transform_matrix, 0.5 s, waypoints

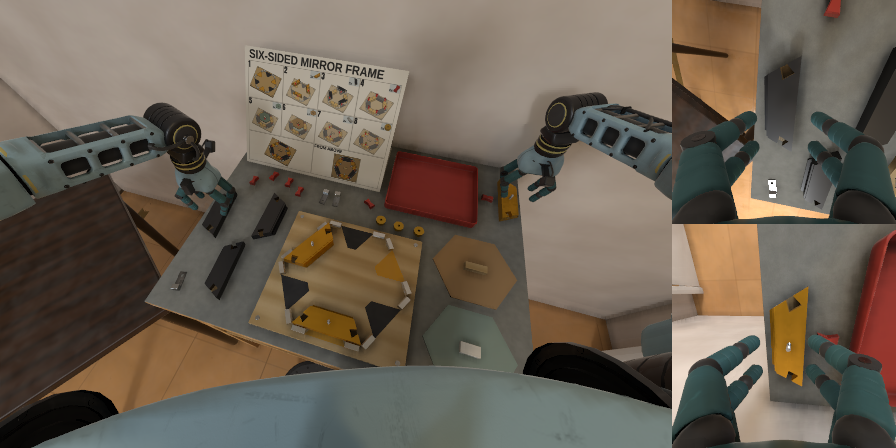R 513 -521 57, -5 -9 -99, 37 92 -10, 49, tips 19 -32 131, 19 33 131, -19 33 131, -19 -33 131. L 533 265 69, 1 10 -99, -23 -97 -10, 55, tips 19 36 131, 19 -36 130, -19 -36 130, -19 36 131. Base. Head -5 58. Camera 124 -7 587, 53 -5 -85, -9 -100 0
right matrix: -0.928 0.368 -0.050 0.513 0.371 0.924 -0.092 -0.521 0.012 -0.104 -0.994 0.057; gripper: 0.049; thumb: 0.019 -0.032 0.131; index: 0.019 0.033 0.131; middle: -0.019 0.033 0.131; ring: -0.019 -0.033 0.131
left matrix: 0.973 -0.232 0.015 0.533 -0.233 -0.968 0.099 0.265 -0.008 -0.100 -0.995 0.069; gripper: 0.055; thumb: 0.019 0.036 0.131; index: 0.019 -0.036 0.130; middle: -0.019 -0.036 0.130; ring: -0.019 0.036 0.131
base: 0.000 0.000 0.000
head: -0.088 1.012

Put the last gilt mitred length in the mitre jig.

right matrix: -0.928 0.370 -0.044 0.514 0.372 0.923 -0.100 -0.522 0.003 -0.109 -0.994 0.049; gripper: 0.050; thumb: 0.019 -0.033 0.131
left matrix: 0.959 -0.280 0.032 0.544 -0.282 -0.953 0.112 0.271 -0.001 -0.116 -0.993 0.045
